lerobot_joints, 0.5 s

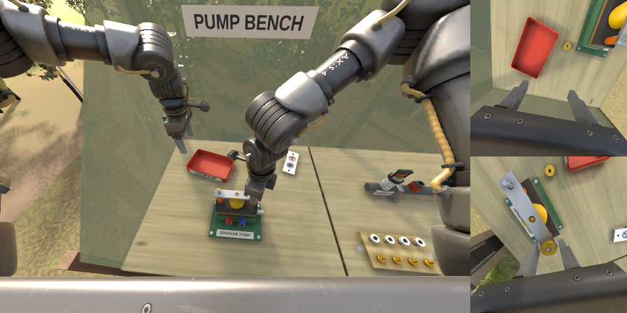R joints 120 2 -117 131 -52 7 145, 357 -65 194, 1 0 -100, 93 -36 1, 39. L joints 118 21 -117 102 -69 22 74, 528 171 256, 0 0 -100, -100 9 0, 78. Torso joints 777. Base. Head 0 50. Camera 127 0 649, 64 0 -77, 0 -100 0
{"right_j1.pos": 119.5, "right_j2.pos": 2.4, "right_j3.pos": -117.5, "right_j4.pos": 130.5, "right_j5.pos": -52.3, "right_j6.pos": 7.0, "right_j7.pos": 144.6, "right_grip.pos": 35, "left_j1.pos": 118.0, "left_j2.pos": 20.7, "left_j3.pos": -116.6, "left_j4.pos": 101.7, "left_j5.pos": -68.8, "left_j6.pos": 22.3, "left_j7.pos": 74.2, "left_grip.pos": 71, "t1.pos": 777.5, "forward.pos": 0.0, "left.pos": 0.0, "turn_left.pos": 0.0, "pan.pos": -0.1, "tilt.pos": 49.9}

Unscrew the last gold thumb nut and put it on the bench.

{"right_j1.pos": 119.5, "right_j2.pos": 2.4, "right_j3.pos": -117.5, "right_j4.pos": 130.5, "right_j5.pos": -52.3, "right_j6.pos": 7.0, "right_j7.pos": 144.5, "right_grip.pos": 0, "left_j1.pos": 118.1, "left_j2.pos": 20.7, "left_j3.pos": -116.6, "left_j4.pos": 101.7, "left_j5.pos": -68.8, "left_j6.pos": 22.3, "left_j7.pos": 74.2, "left_grip.pos": 71, "t1.pos": 777.5, "forward.pos": 0.2, "left.pos": 0.0, "turn_left.pos": 0.0, "pan.pos": -0.1, "tilt.pos": 49.9}
